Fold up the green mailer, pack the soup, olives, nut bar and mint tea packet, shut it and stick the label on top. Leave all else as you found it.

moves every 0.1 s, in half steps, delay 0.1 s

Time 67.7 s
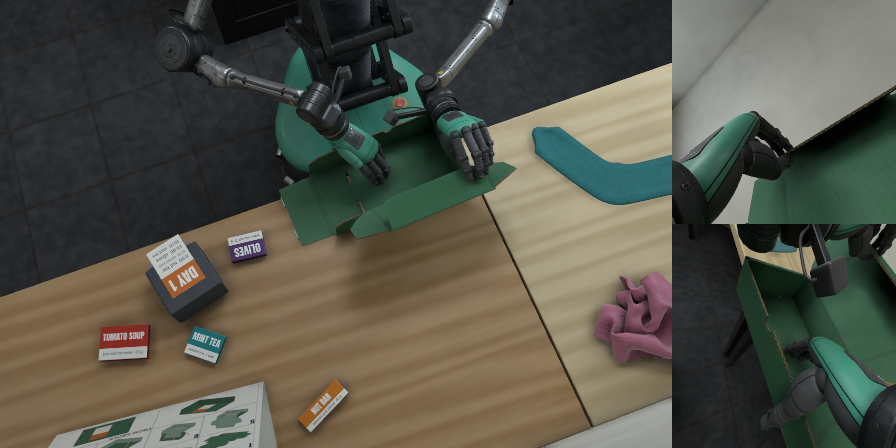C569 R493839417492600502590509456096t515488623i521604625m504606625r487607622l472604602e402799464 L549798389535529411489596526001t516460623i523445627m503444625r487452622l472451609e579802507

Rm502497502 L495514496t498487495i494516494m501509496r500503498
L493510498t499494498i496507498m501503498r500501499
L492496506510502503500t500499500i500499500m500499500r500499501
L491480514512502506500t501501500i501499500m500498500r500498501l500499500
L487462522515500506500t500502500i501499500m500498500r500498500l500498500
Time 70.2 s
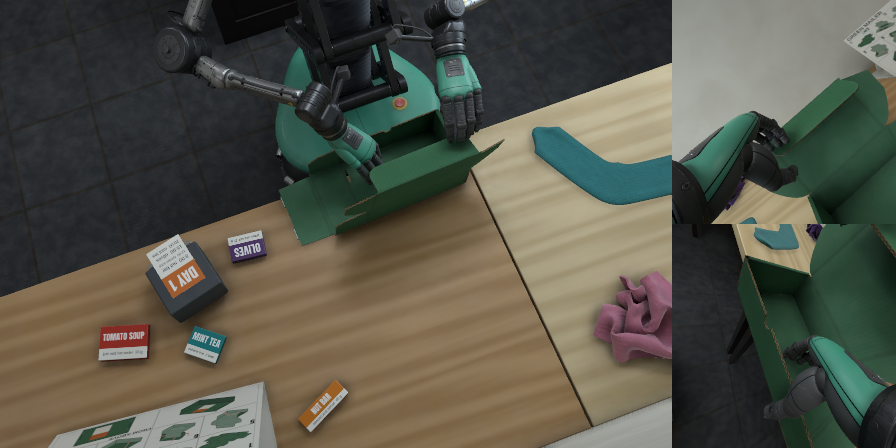C569 R491834417488599505589513457082t515496625i521592626m504595626r488594622l472596606e401796462 L540796412508585448494553585037t515479624i521428625m504426625r488427621l473425609e594792515

R469420488505516494500i500491500m500488500r500489500l501490503 L490546523532522503500
R466446488508526487500t500501500i501500500m500500501r500497500l500492502 L489546516531524502500m500500501
R467468490508530484500t501521502i500492500m500497500r500499500l500495501e460480520 L485552514530524500500m500498500
R470486490508534481500t500501500i500497500m500497500r500498500l500498500 L483558508529526498500m500498500
R471494492508534481500t500502499i500496500r500497500l500496500 L481564504526528498500
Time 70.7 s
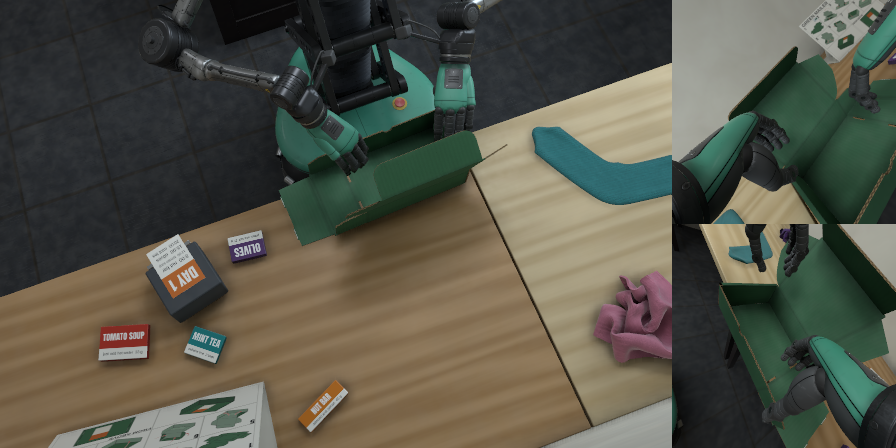C569 R483818414499599511581508442066t515504626i521583625m504586625r488584622l472586609e393791464 L536808417499596472512527595036t515479624i521428625m504428625r488427621l473425609e596789515

R471498492509536478500t500501498i500498500m500496500 L479572498523530498500
R471500492507536480500t500507499 L479576496522530496500
R472500493508536481500t500509500 L480578490522532493500
R472500493508534481500i500496500m500498500 L480576487520532493500
R472500493508534481500t501523498i500487499m500493499 L486574485517530492500
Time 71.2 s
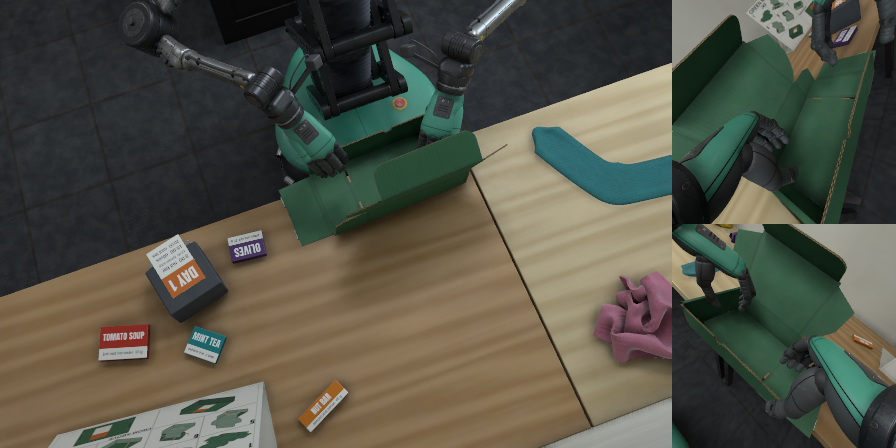C569 R478818413518597515562500422059t515507625i521580625m504581625r488581622l472583609e386789471 L531825417497600492535509593036t515479624i521428625m504428625r488427621l473425609e593789510

R472500493508534481500t500501500i500501500m500501500 L494566485515524494500
R474500495508534481500t500502500i500503500m500501500 L498550487509516496500
R474500495507536480500t499493500i500508500m500504500 L498540494
R474506495507536480500i500503500 L500526500
R474514495508534481500m500501500 Li500499500
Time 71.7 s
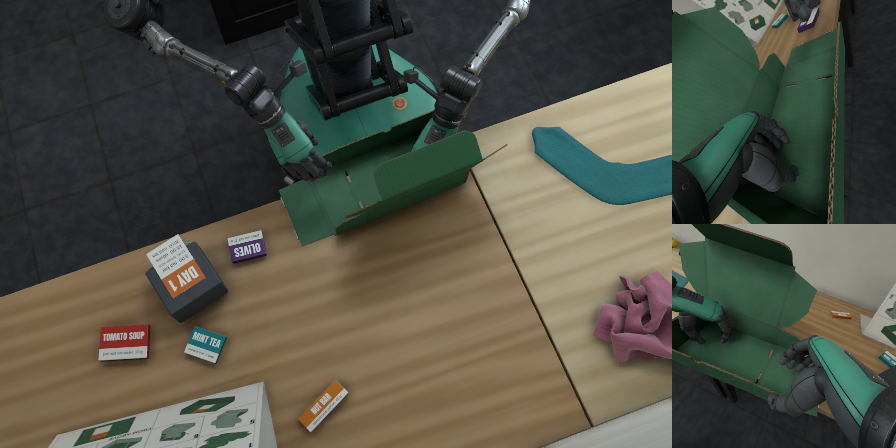C569 R472817411541590512533498406050t515515625i521579625m504580625r488581622l472583609e377785482 L529840414501600502551498586035t515479624i521429625m504429625r488427621l473425609e586791505

R480536493508530484500 L502514503503500498500i500498501
R486560491506522488500 L502514503503500498500i500498501m500499501e503496498
R494570492502512493500
R498562494 Li500497501
R502538496 Li500496501m500498501
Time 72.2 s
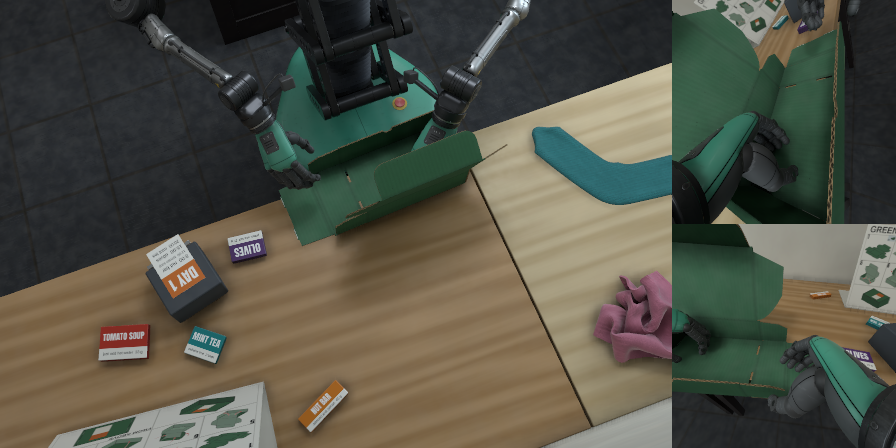C569 R468829409553585508515500401052t515513624i521580625m504581625r488581622l472583609e378792489 L529840414501600502551498586035t515479624i521429625m504428625r488427621l473425609e587790504

R503518498
R500504497
Li501496501m500498501
Li501495501
hold
Lm500497501
Li501495501
R500502497 Li501494501
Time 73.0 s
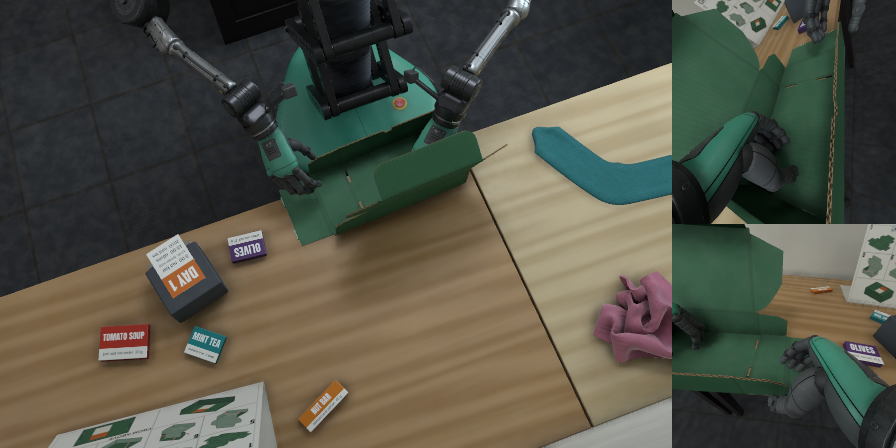C569 R468832409552585507515500401052t515513624i521580625m504581625r488581622l472583609e379793489 L529839414501600501551498586036t515479624i521428625m504428625r488427621l473425609e587790504

hold
Li500494501
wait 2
R510500490502498499500
R523498478502496499500 Li500494501
R540498460503492500500 Li501493501
R553498448501490502500
R569496456498492501500 Lm500498502
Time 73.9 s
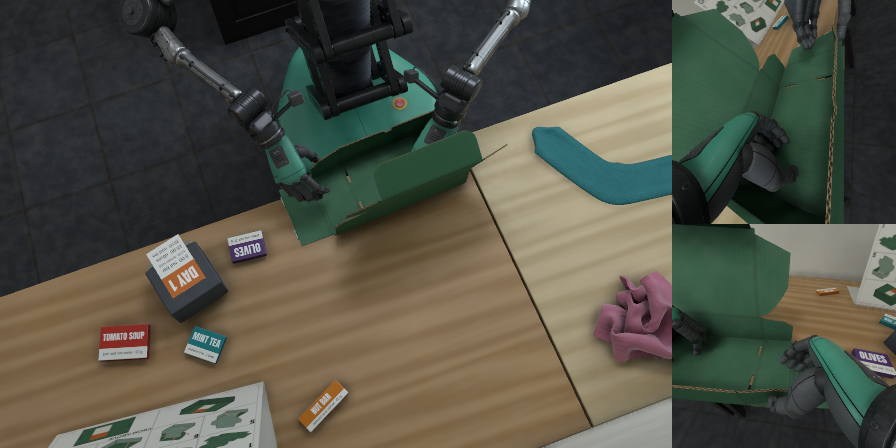C569 R474832404552585510518501402053t514512624i521580625m504581625r488581622l472583609e383796485 L529839414501600501551498586036t515479624i521428625m504427625r488427621l473425609e587790505

R579496476500496503500t502501500
R579496506499500506500t502502500 Lm499498502
R573498528499500508500t503502500
R556500538498500507500
R536500535498500507500t503501500 Li500494501m500497501
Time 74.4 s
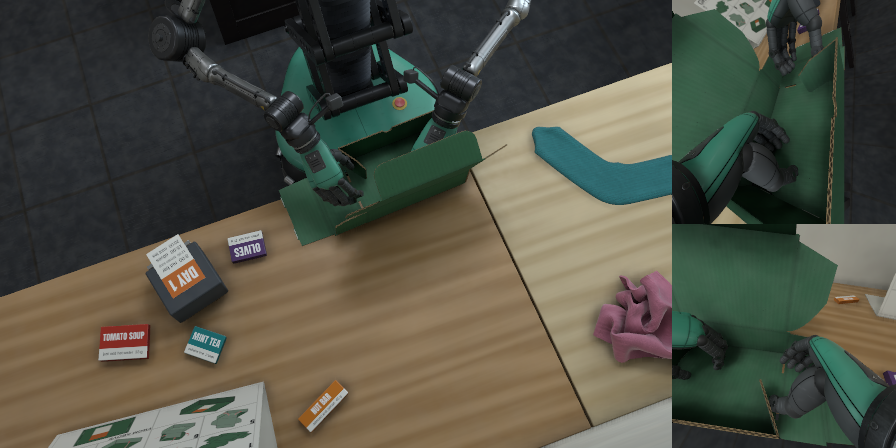C569 R491831403548587511521501402051t514514624i521580625m504581625r488581622l472583609e397804475 L529839414501600501552498586036t515479624i521427625m504428625r488427621l473425609e587790504

R517502522
R504502505t502499501
R487502482502500496500t501498501 Lm500497501
R468502464503500490500 Li499495501
R445504449503500488500t500498500 Li499496501
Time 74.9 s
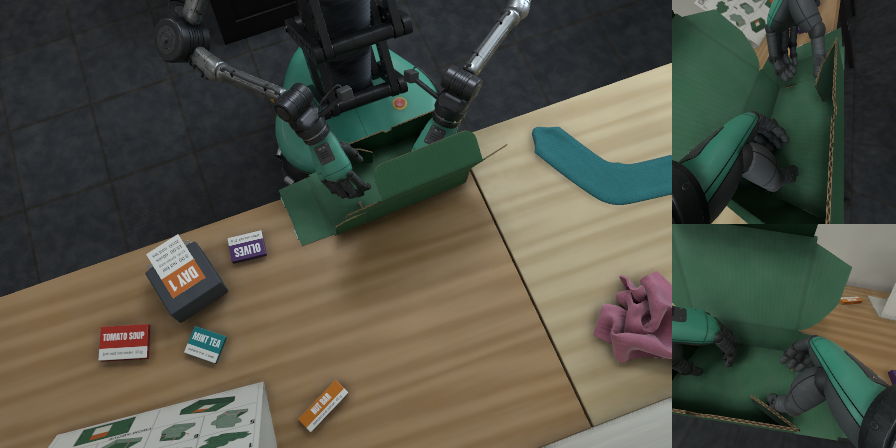C569 R492831404548587511521501402051t516514625i521580625m504581625r488581622l472583609e398805475 L529839414501600501552498586037t515479624i521426626m504427625r488427621l473425609e587790505

R426506441504498485500
R411506437504498485500t499499499 Lm500497501
R408508437504496485500 Li500496501
R427508429502494486500t499500500
R460508423503494488500
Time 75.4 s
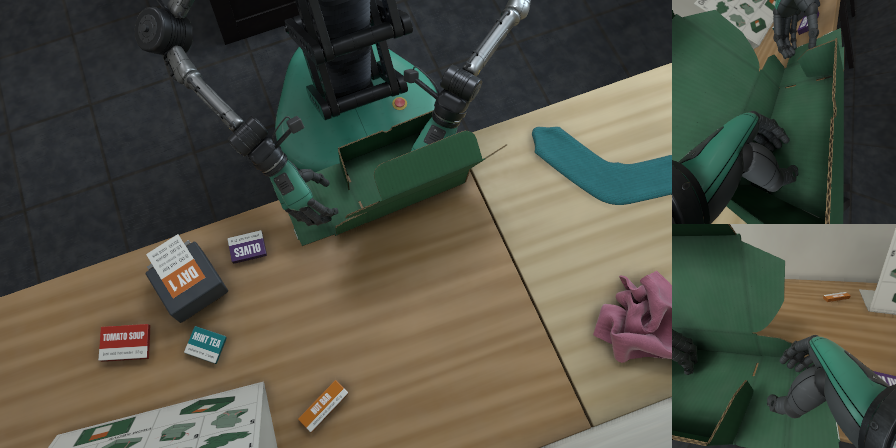C569 R474832391557580515524501403053t516513624i521580625m504581625r488581622l472583609e391799476 L529839414501600501552499586037t515479624i521427626m504427626r488427621l473425609e587790505

R510506430503494490500 Li500497500
R545506454501496494500
R556502498499500498500
R545500541498506504500
R527496570499510508500
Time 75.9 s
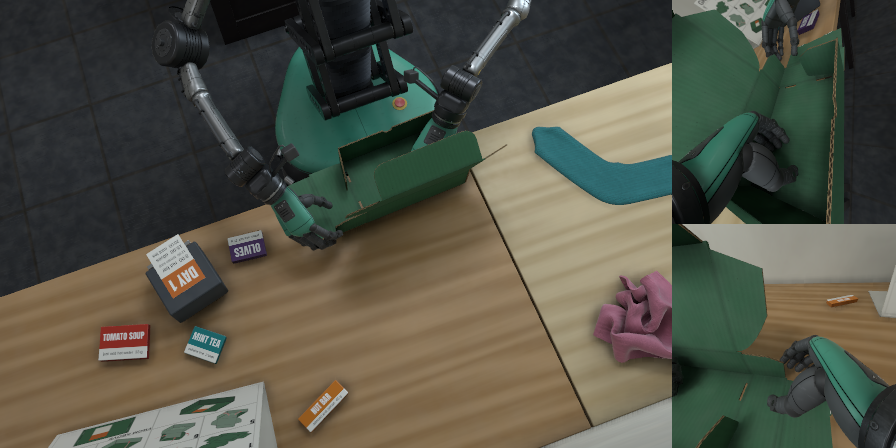C569 R480833383561577517526500403053t515513625i521580625m504581625r488581622l472583609e399801470 L529839414500600501552499586037t515479624i521427625m504427625r488427621l473425609e587790504

R520494580498510511500
R527494577496506515500 Lm500498501
R547496567496502518500i500498500
R568496544497500520500 Li500497501
R580498523498500517500i500497500
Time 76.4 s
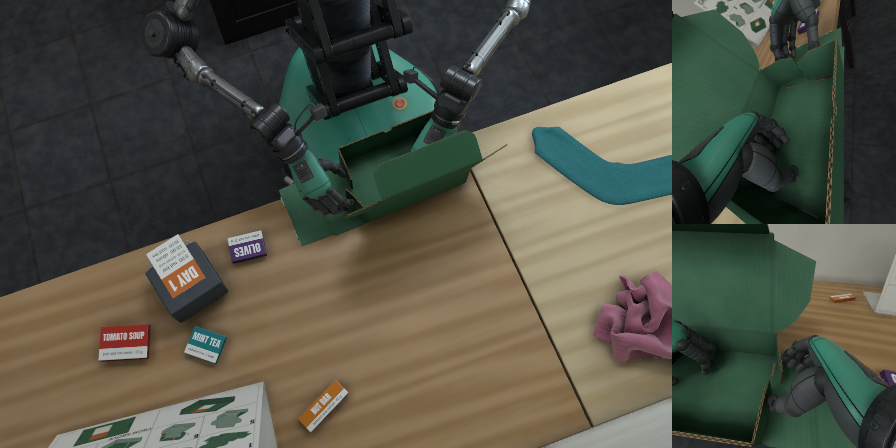C569 R487832399553584511521500402053t515513625i521582625m504581625r488581622l472583609e394802475 L529839414501600501552498586037t515479624i521427625m504427625r488427621l473425609e587790504

R574498505498498511500
R558500494499498506500
R531500492500500503500i501500500
R509502496 Li500498500
R481502502500502497500
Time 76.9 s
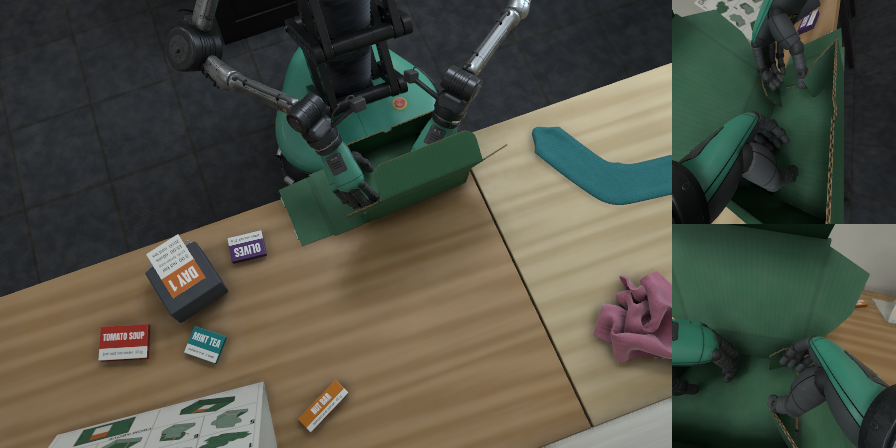C569 R500832400546588510521500402051t515513625i521578625m504581625r488581622l472583609e406807470 L529839414501600501552498586037t515479624i521427626m504427625r488427621l473425609e587790504

R462502506501506492500t500500499i500501500
R452502509503508490500i500502500e450486527 Li500498501
R457502509503506490500
R474500505501504494500t500499500
Rt500499501
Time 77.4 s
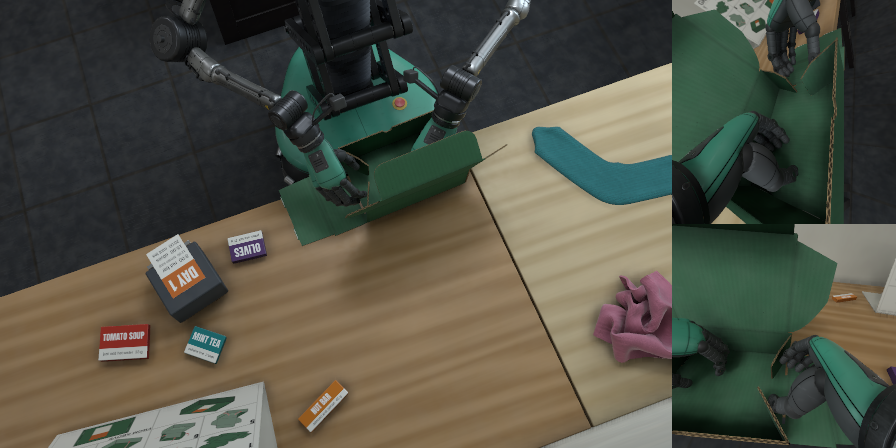C569 R491832402552585509516500401052t515514624i521580625m504581625r488581622l472583609e398804475 L529839414501600501552498586037t515479624i521427626m504427625r488427621l473425609e587791504

hold
R502502499
hold
Li500498500
hold
R502504499 Li500499500
Lm500498501
Li500499501
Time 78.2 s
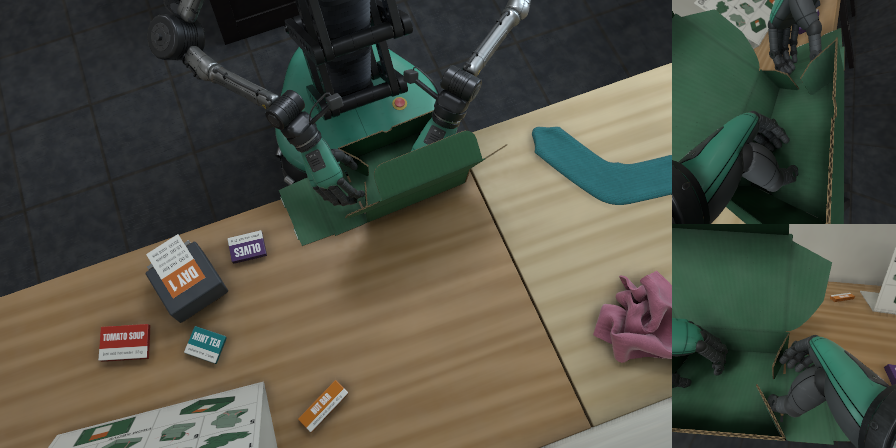C569 R491832402552585508516500401052t515514625i521580625m504581625r488581622l472583609e396804476 L529839414501600501552498586037t515479624i521427625m504427625r488427621l473425609e587791504

hold
hold
R481490492502510499500t500493500i500506500m500505500r500505500l500506500
R458476484502522499500t500486499i499513500m500510500r500510500l500510499
R436462478500532497500t500485499i500510500
R428460477500538497500t500493500
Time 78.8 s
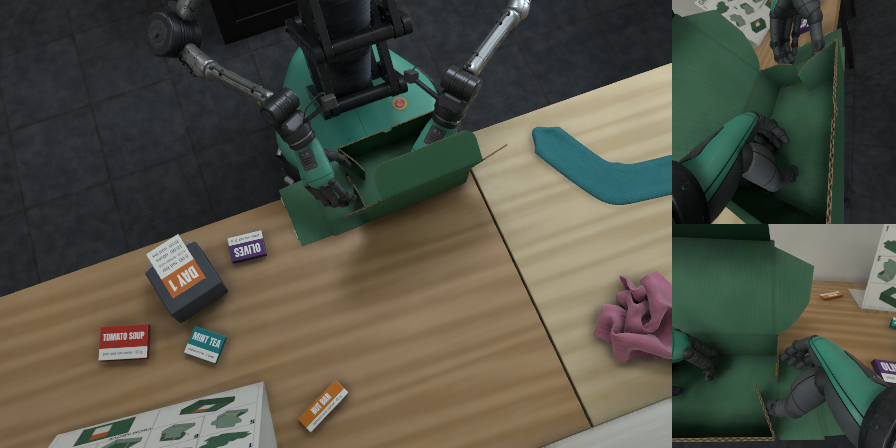C569 R484828400554584502503500400073t515502624i521591626m504589625r487590622l472592608e393803478 L529839414500600501552499586036t515479624i521427626m504427625r488427621l473425609e587791504

R426468481500540497500t501500500i501500500
R428478487499540496500t500503500i500499500 Li500499500
R431492494498540497500
R432500503498540497500
R437510512499540496500
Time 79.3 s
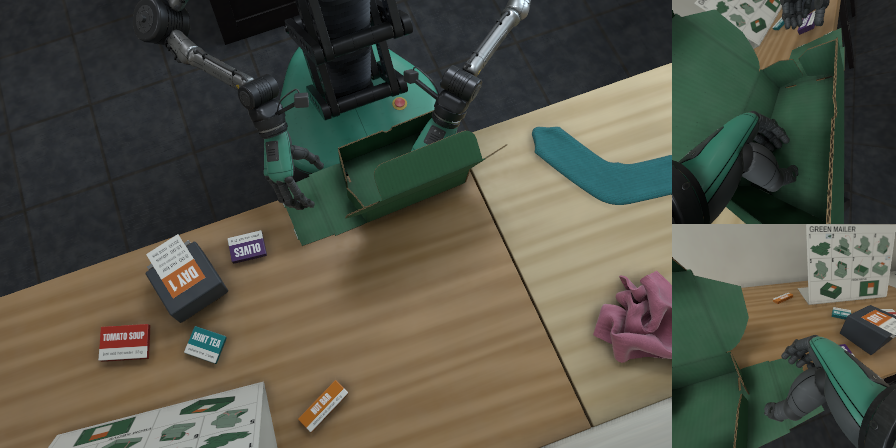C569 R468823396555582484472500404073t515502624i521591626m504590625r488591622l472593608e388802484 L529839414500600501552499586036t515479624i521427625m504427625r488427621l473425609e587791504

R439518518499542496500e493514555 Lm500498501
R442524523498542497500e499518558
R446526525498540497500e505522561
R448530527496540495500e514526562
R452532526496542495500e520526560
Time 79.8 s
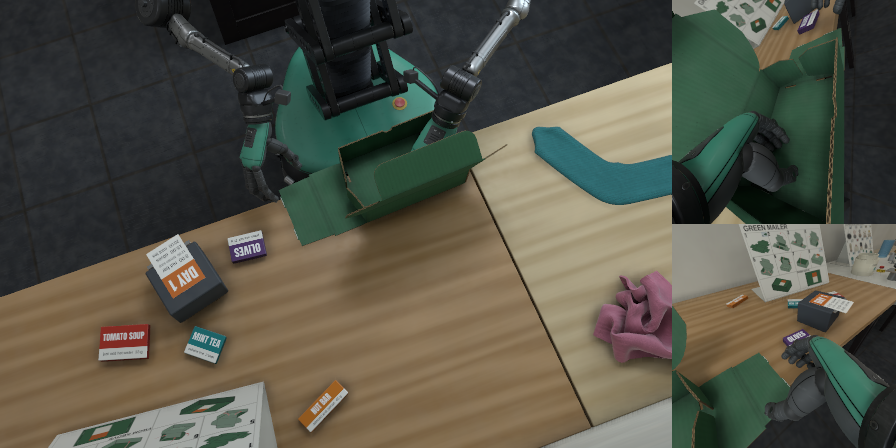C569 R451827401548579462439499421073t515502624i521591626m504590625r488591622l472593608e387807502 L529839414501600501552499586036t515479624i521427625m504427625r488427621l473425609e587790504

R458538527496542495500e526528555
R464538525496540495500e531528549
R472544523496540495500e539532543
R479548518496540498500e546532535
R489556516495540496500e555534527
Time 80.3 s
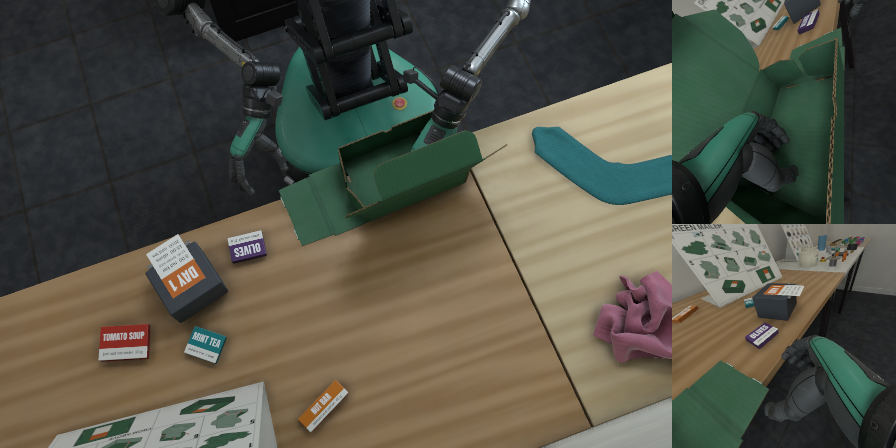C569 R443836406536576446417500445073t515502624i521591626m504590625r488591622l472593608e393812512 L529839414501600501552498586036t515479624i521427625m504427625r488427621l473425609e587791504

R497556510493540498500e559534516
R510548493496532498500 Li500500501
R518530471496522498500
R519494461499506498500
R518454464500492500500 Lm500499501
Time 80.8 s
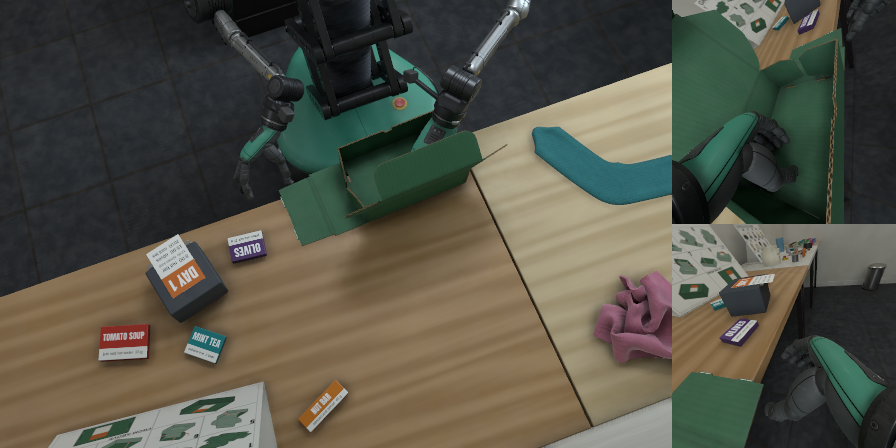C569 R443846404522572434405500469073t515502624i521591626m504590625r488591622l472593608e407820514 L529839414501600501551499586036t515479624i521427626m504427625r488427621l473425609e587790504

R521422474500482500500e488496464
R527412482500478500500e484492465 Li500499500
R540412490500476500500t503500501e490494463
R552416493500474500500e497496460
R564426499500472500500t504499500e506498458
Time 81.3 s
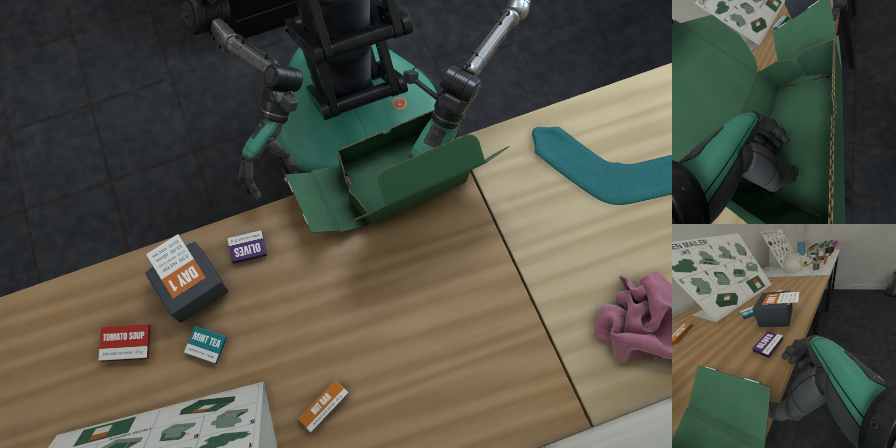C569 R452825400533572440412500452072t512504625i521591626m504590625r488591622l472593608e406820503 L529839414501600501551499586037t515479624i521427626m504427626r488427621l473425609e587790504

R574434502500472500500t505499500e513500458
R584450505502472499500e523502458 Li500501500
R588462507502474499500t504498500e529504458
R585476507500476500500e531504462
R581488505502480503500e534504465
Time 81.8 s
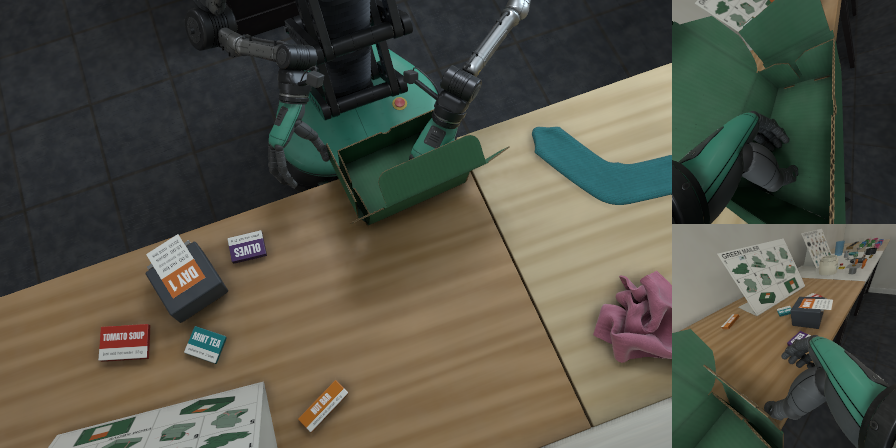C569 R472813402546573449426500433072t517503625i521591626m504590625r488591622l472593608e412820492 L529839414501600501551499586037t515479624i521427626m504427626r488427621l473425609e587790504

R574504499505482504500t501498500e538504467
R569516496508484507500t500498500e537502470 Li501502499m500500501
R560534493509488508500t499497500e534502475
R552546489510492510500
R539558486511494512500t499496499
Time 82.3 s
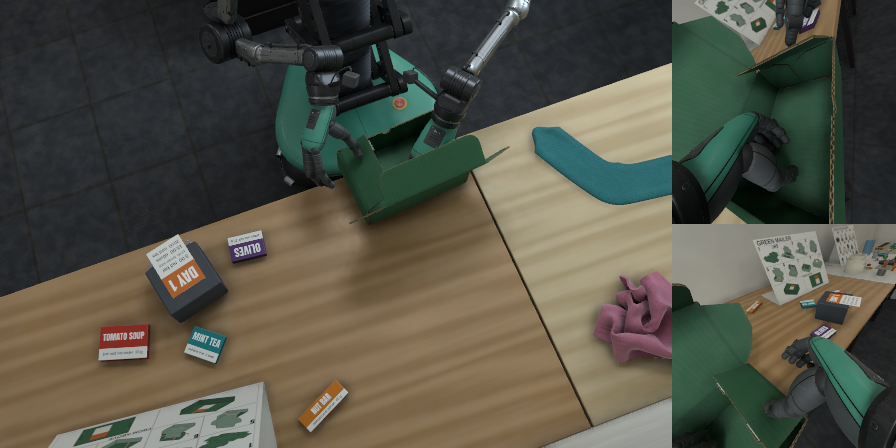C569 R486817402547578458434500425072t517504625i521591626m504590625r488591622l472593608e419821486 L529839414501600501551499586036t515479624i522429625m504427625r488427621l473425609e587790504

R527560482512496513500 Li499499501m500501501
R514556482511498512500
R508546484507502510500t498500500 Lm501501501
R503528490
Rt498502500 Li500499500
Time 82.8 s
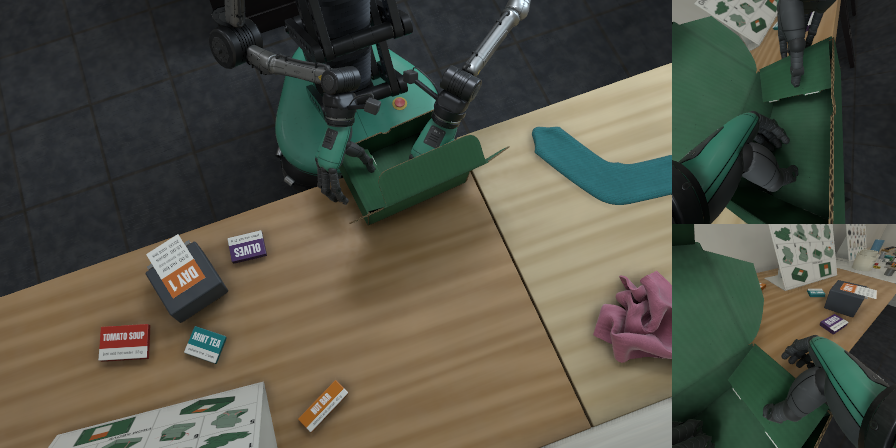C569 R491831399540585466435500424076t516499624i521591626m504590625r488591622l472593608e426821483 L529839414501600501551499586036t515479624i521428625m504427625r488427621l473425609e587791504

Rt498503500
Rt497504501 Li500499500
Rt497504501
Rt498504501i500498500m500497500r500497500l500498501
R502506496496500508500t499501500i500496500m500495500r500495500l500495501 Lm500501500
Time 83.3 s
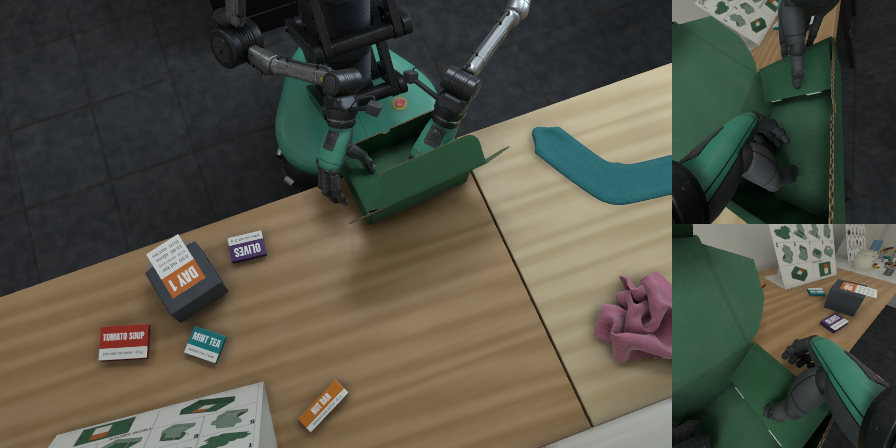C569 R491831399540585466435500424074t516501625i521590626m504590625r488590622l472592608e426821483 L529839414501600501551499586036t515479624i521428625m504427625r488427621l473425609e587791504

R504510495494500515500t499500500i500496500m500495500r500495500 Li500498500
R504512495490498520500i500495500m500495500r500495500l500495500
R505512496489498518500i500495500m500495500r500495500l500495500 Lm500502501
R505510496489498518500i500495500m500495500r500495500l500495500e500494490
R505510496489500518500t499501500i500495500m500495500r500495500l500495500e502494489 Li500498501
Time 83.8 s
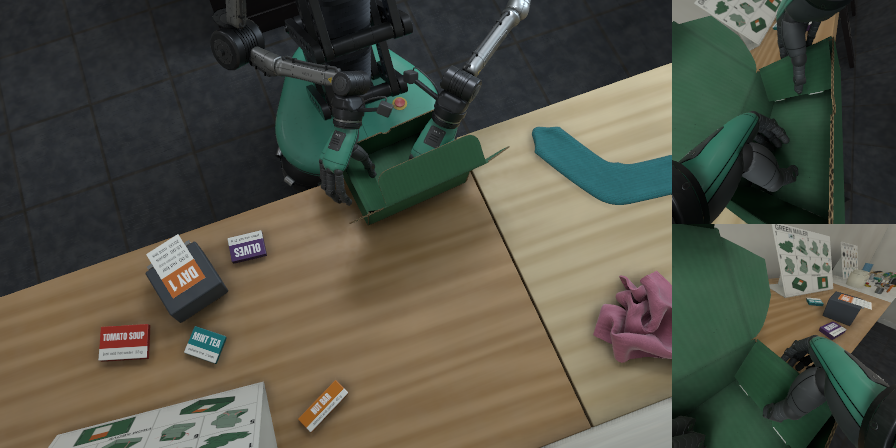C569 R492833398529587460437486424068t516499624i521583625m504582625r488582622l472583609e426820482 L529840414501600501552499586036t515479624i521428625m504427625r488427621l473425609e587791504

R503506498492500519500i500495500m500495500r500495500l500495500
R502506503492500519500t499501500i500495500m500495500r500495500l500495500
R502502503493500518500i500495500m500495500r500495500l500495500
R502504503492500516500i500495500m500495500r500495500l500495500
R501504502i500495500m500495500r500495500l500495500
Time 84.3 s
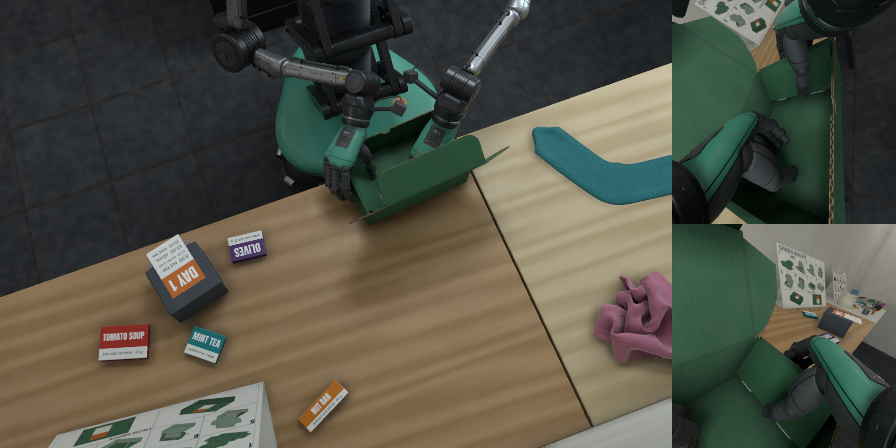C569 R492834398516587454440471425060t517500624i521575626m504574625r488574622l472575609e428820480 L529839414501600501552499586036t515479624i521428625m504427625r488427621l473425609e587790504

R501506502i500494500m500495500r500495500l500495500
R501506502i500499500m500495500r500495500l500495500
Rm500495500r500495500l500495500
Rm500495500r500495500l500495500
R499502496m500495500r500495500l500495500
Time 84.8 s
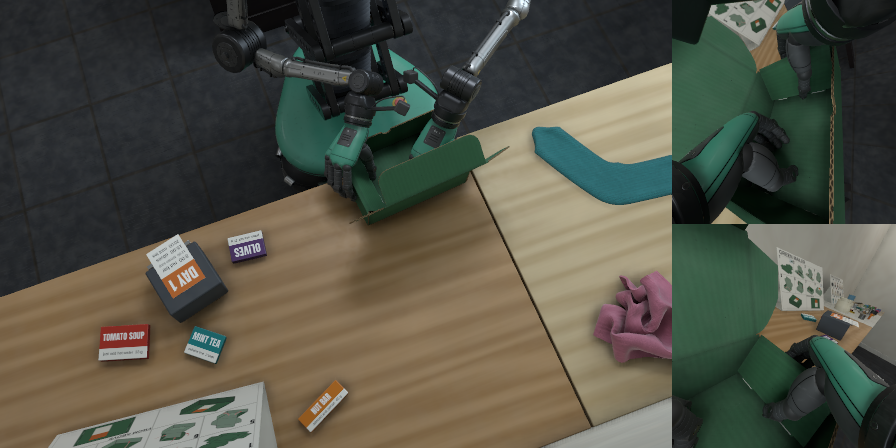C569 R492835399515587453440470425055t517500624i521574626m504566625r488566622l472567609e428820480 L529839414501600501552499586036t515479624i521428625m504427625r488427621l473425609e587790504

R496500495m500495500r500495500l500495500
R495500494m500495500r500495500l500495500
R495500494m500495500r500495500l500495500
R497500492m500494500r500495500l500495500
R497498492t499519501i500491498m500497498r500501500l501502500
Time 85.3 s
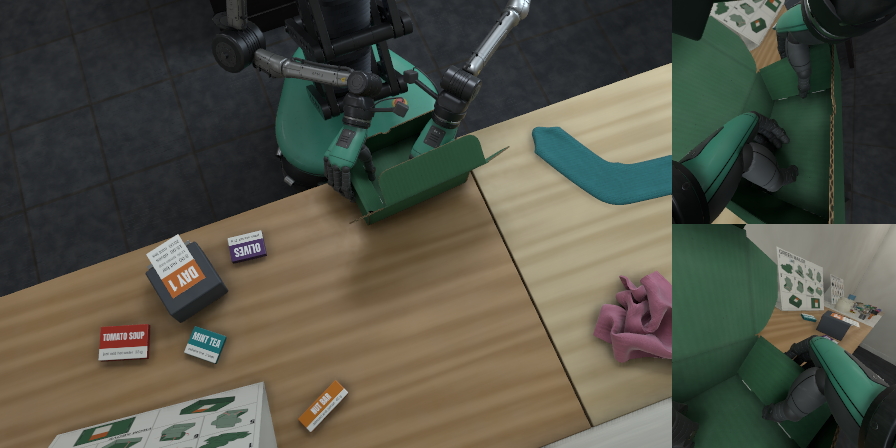C569 R492835398515587453441470425053t517498624i521573626m504560626r488559622l472560609e427820480 L529839414501600501552499586036t515479624i521428625m504427625r488427621l473425609e587790504

Rt501538497i500482495m500494496
R499500496t502550491i499478493m500491494 Lm501502500
Rt501535492i499482494m501490495
Rt500534487i499472491m501480494r500497500l500497500 Li500497500
Ri500471490r500491500l500492500
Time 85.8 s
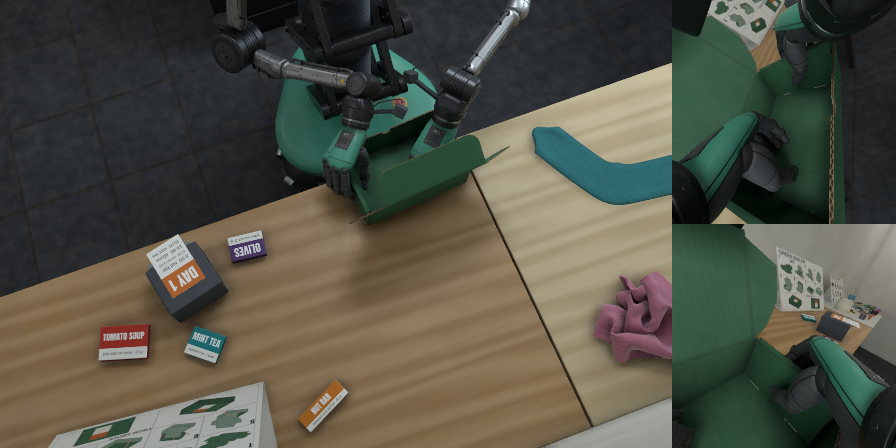C569 R491834397515587453440470426018t520525624i520562624m505554624r488560622l473562609e427820480 L529839414501600501552499586036t515479624i521428625m505428625r488427621l473425609e587790504

Rt499533486i500470489m501479493r500487500l500487500 Lm500501500
Rt498530487m501481491 Li500497501
R505504504501498502500t499528488i500473489
Rt498527488i500474488 Li500495502m499499501
R508506504 Lm499498501
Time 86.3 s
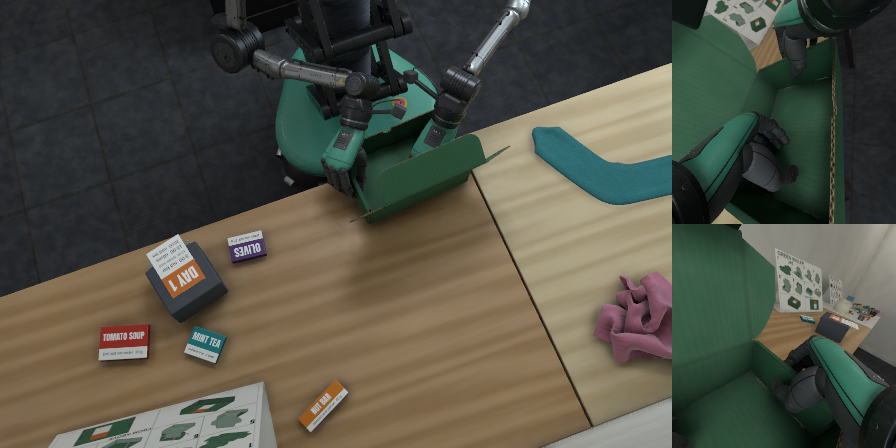C569 R490834397514587453440469426001t520533622i520554625m504545624r488548622l473549609e427819479 L529840414501600502551498586035t515479624i521429625m504429625r488427621l473425609e587790504

R507506502t498515495i499486494m501494496
R507502502t500500499i499500499m500501500 Li500494501
R506500501t500499500i500501500m500501500r500501500l500502500 Li501494501m500498500
Rt499498500i500501500m500501500r500503500l500503500 Li501494501m500498501
R501492502505500494500t499498500i500501499m500501499r500504500l500503500 Li501494501m500498501
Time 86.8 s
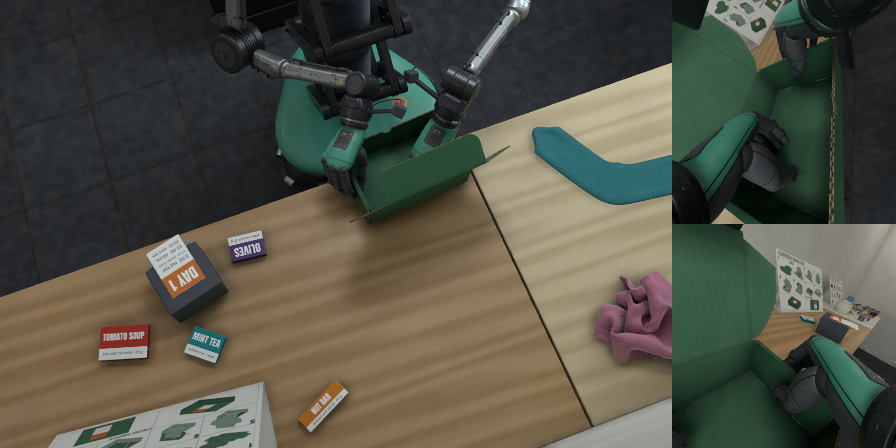C569 R490834397514587453441469425007t520531622i519557626m504548625r488548622l473550609e427819479 L529839414501600502551498586035t515479624i521429625m504428625r488427621l473425609e587790505

R499478506510500483500t499498500i500501499m500502499r500504500l500503500 Li501494501
R493462508515500474500t498491501i501510499m500511500r500511500l500510500 Li501493501m500498501
R490454510519500468500t497490502i501514499m500522499r500514500l499517500e494500502
R486452501520500470500t497492502i502512499m501518499r500517500l500516500e496498495
R481454484516502475500t498498501i501505500m500511500r500510500l500509500e500494487 Lm500498500
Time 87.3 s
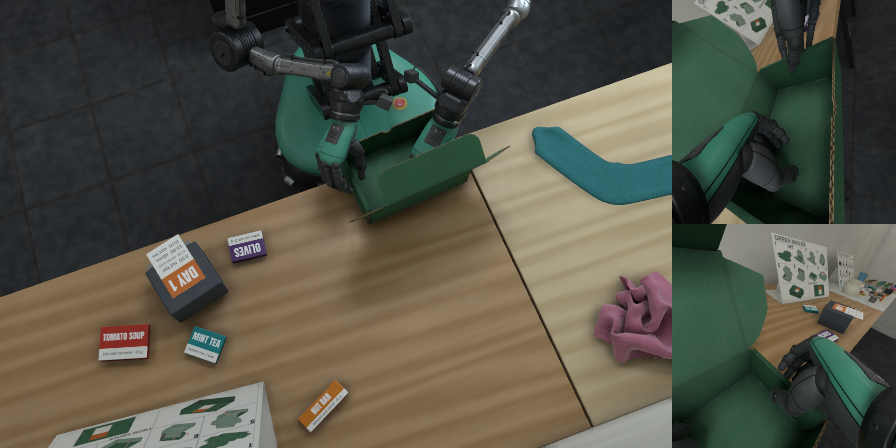C569 R490826399530588463437489423030t517522623i520569625m504565625r488562622l472564609e426820480 L529839414501600501551498586036t515479624i521428626m504428625r488427621l473425609e587790505

R480468473511500484500t498502501i500499501m500502501r500506500l500505500
R482490473504500492500t499503500i500498501l500503500
R487514480
R494526489
R499524496 Li500493501
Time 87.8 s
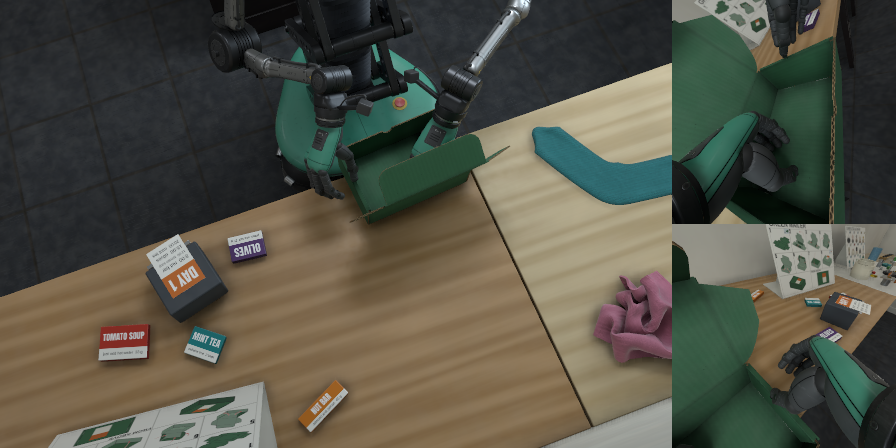C569 R486822394539586468436500423032t516523624i521570625m504570625r488571622l472572609e425819479 L530839414501600502551498586037t515479624i521428625m504427625r488427621l473425609e587790505

R502520499
Rt497500501 Li500493500
Rt496499501
Rt495499501 Lm500501501
Li501494501m500501501
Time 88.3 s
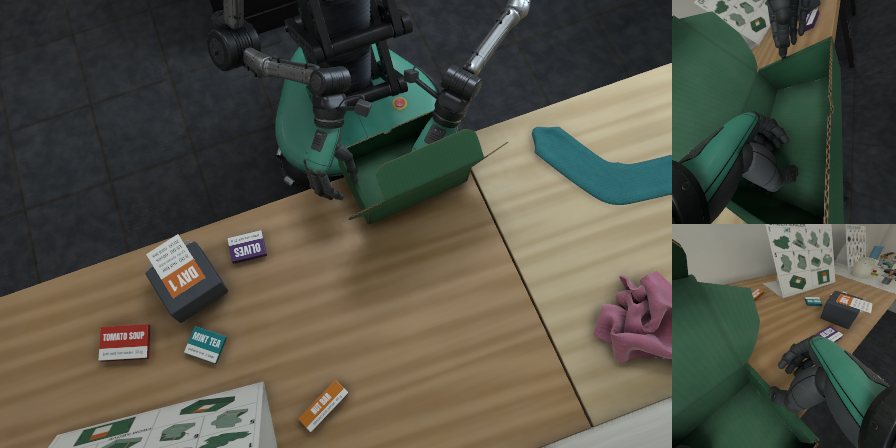C569 R486822395540586468436500423031t518524624i521570625m504570625r488571622l472572609e425819479 L529840415501600501551498586038t515479624i521426625m504426625r488427621l473425609e587790505

R502518496502502503500t494499501
Rt493499500 Li501496501m500501501
hold
Rt492496500i500502500m500503500r500502500l500503500 L500512500i500497501
R501514494t492489500i500508500m500508500r500508500l500508500 L499498498502496499500
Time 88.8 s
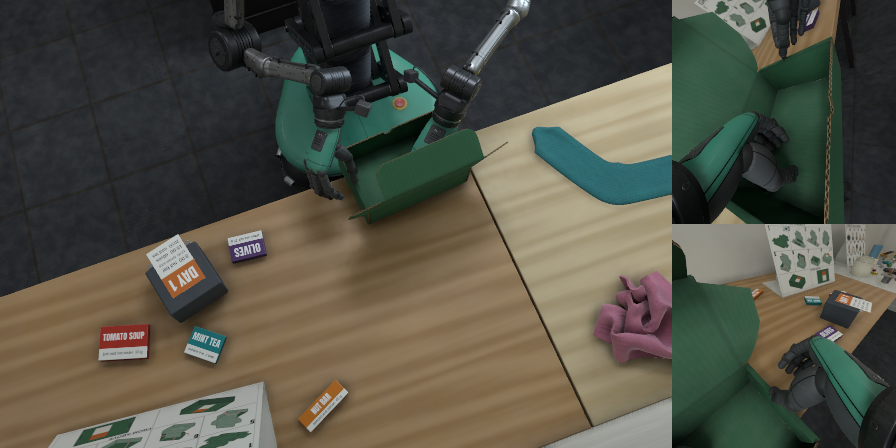C569 R486822395539586468436501423031t518524624i521570625m504570625r488571622l472573609e425819479 L529839414501600501551498586038t515479624i521425625m504427625r488427621l473425609e587790504

R498508494t491481500i500513500m500513500r500513500l501510500 L496484498499488498500i500498501
R496500495t491474498i500516500m500516500r500515500l500515499 L490480493494478499500m500501500
R496492498t491467497i500517500m500517500r500517500l500516497 L483484490488468501500i500503499
R492482496t493466493i500515500m500517500r500516500l499515496 L478492491486464501500i500504499m500500499
R487474492t500479496i500514500m500515500r500513499l500512495 L478498491484462502500
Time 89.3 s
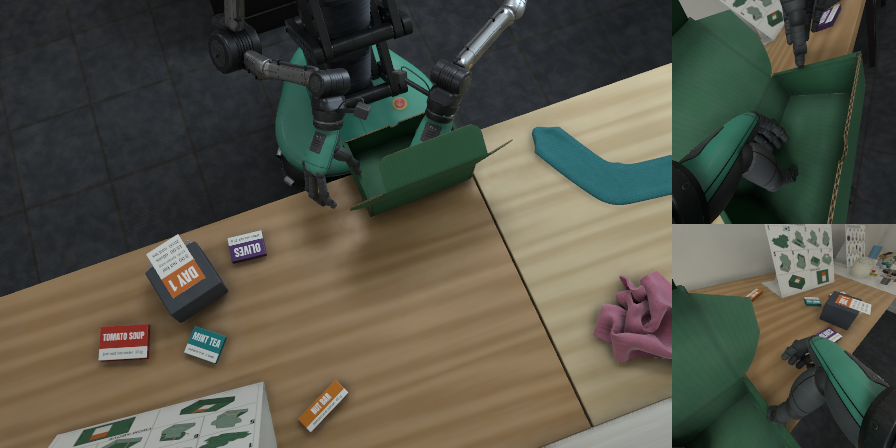C569 R485821393538587469436501424090t508489622i521594626m504594626r487594622l472595607e425818478 L527837413501600495533504594037t515479624i521426626m504428626r488427621l473425609e586792505

R478476487t505498501r500510499 L479500488484462502500
R471482482t506508504 L477502490484462502500i500501500
R466488478t504509504i500501500 L477500490484462499500
R465492476t502505502e477490492 L477500490484462499500
R464496475 L479500488484464499500
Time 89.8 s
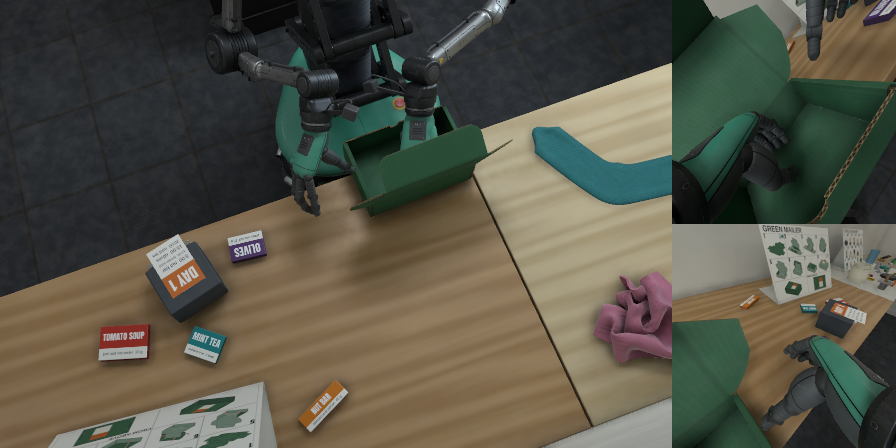C569 R478816389538587468436500424096t514489623i521603625m504603625r487604621l473601604e422817476 L521836409504598482501518598036t515479624i521427625m504428625r488427621l473425609e578799504

R464496475 L481502484486464501500
R466496475 L490502473486468501500
R468496477 L502502459488474501500e463502477
R472496479 L515500446493480500500e472492473
R474498482 L521500442494486499500e477486472
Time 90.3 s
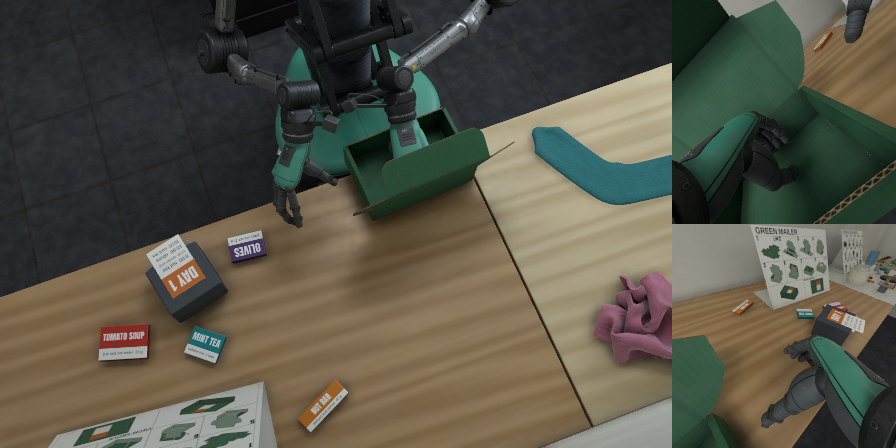C569 R470815383538587468436500423096t515490624i521603625m504603625r487604621l473601604e419815474 L520836402509596474477528593036t515479624i521428625m504428625r488427621l473425609e569802501

R479498486 L524500442494490499500
R483498488 L523500443494492499500
R487498492 L523500443496490501500
R487498492500498500500 L523500443496490501500
R473498488501494504500 L523500443496490501500
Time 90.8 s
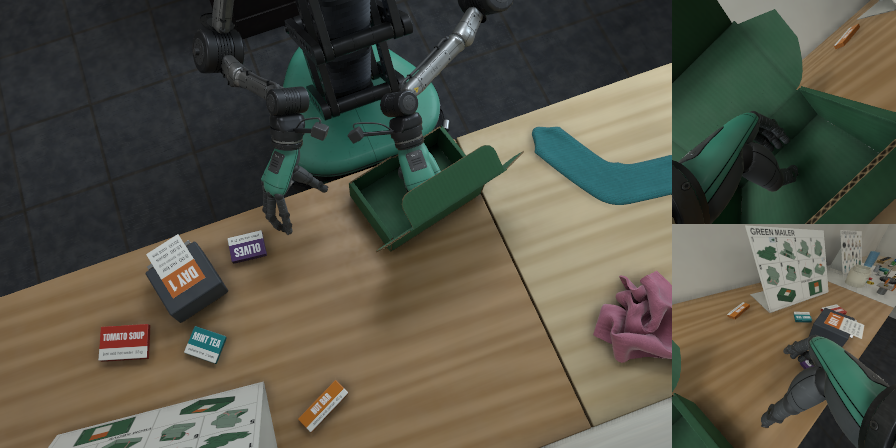C569 R465815380538587468436500423096t515490624i521603625m504603625r487604621l473601604e417814474 L526837386512595471468531589036t515479624i521428625m504428625r488427621l473425609e561798493

R456496481502488509500 L523500443494492499500
R430492470505480514500 L519498448496492501500
R410490463506472518500 L519496461497492500500
R398486456507470520500e436454485 L512488493501496502500
R395486456506468521500 L512474526505498504500
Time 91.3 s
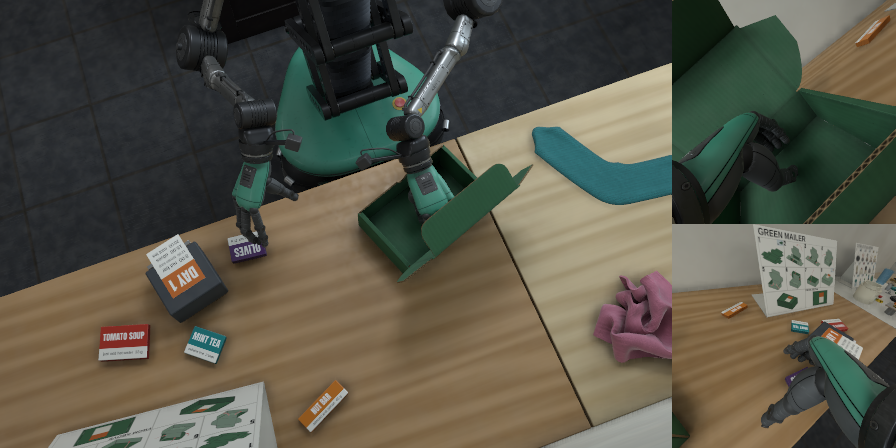C569 R447813372532592479451497413096t515490624i521603625m504603625r487604621l473601604e406807471 L531836376513594470462533587036t515479624i521428625m504428625r488427621l473425609e555794488

R395486456506468521500 L517450552508500504500e557504520
R396486458507468522500 L522428563511500504500e566498521
R396486458507468522500 L527412562508498504500e564492519
R396488458507468522500 L533408558506496505500
R395490456506468521500 L552424556499488508500
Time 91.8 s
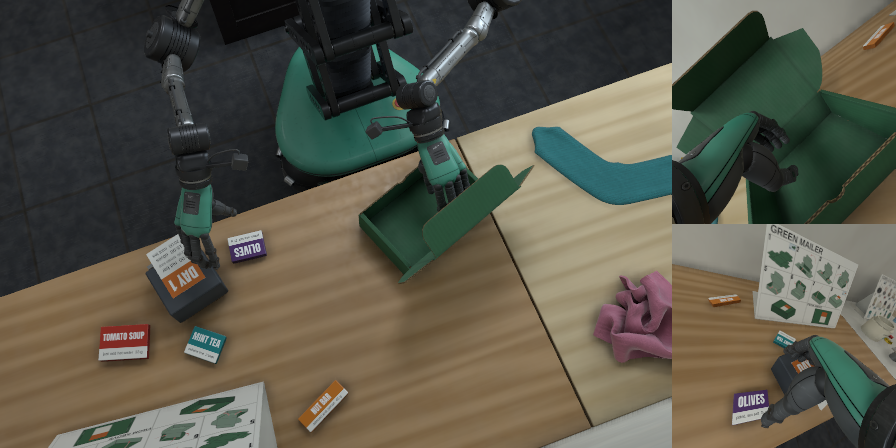C569 R423810362520598491475496403096t515490624i521603625m504603625r487604621l473601604e397797467 L536821389510596475460527588036t515479624i521428625m504428625r488427621l473425609e567794492

R398488456506470521500 L570446557492478513500
R402488459506470521500 L583472558489470516500
R410490463506472521500 L585486554486468515500
R427492469503476518500 L584494552485466516500e547518560
R449494478502484513500 L583496551483466518500e545516561
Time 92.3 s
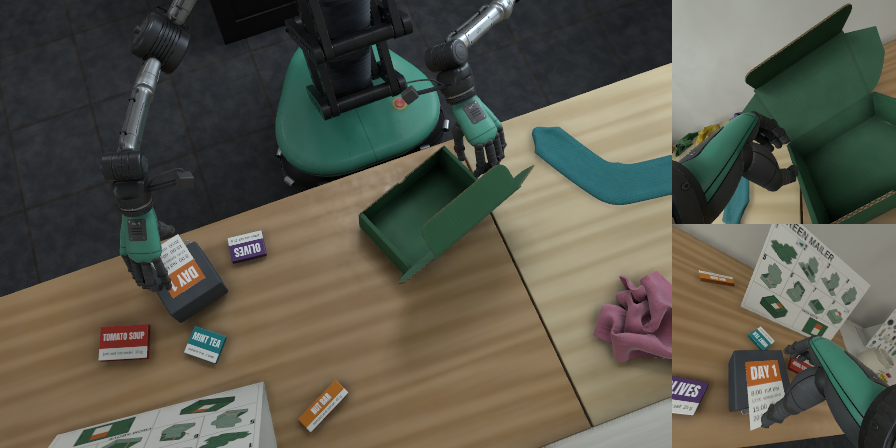C569 R398808352504600500501500400096t515490624i521603625m504603625r487604621l473601604e395784458 L553811402505595468440528575036t515479624i521428625m504428625r488427621l473425609e580797503

R473496488500490507500 L583496551483466518500e540514560
L584498552485466516500e535514561
L584496552484466515500e533510560
L583496551484466515500e528506561
L581496549485466516500e524504559
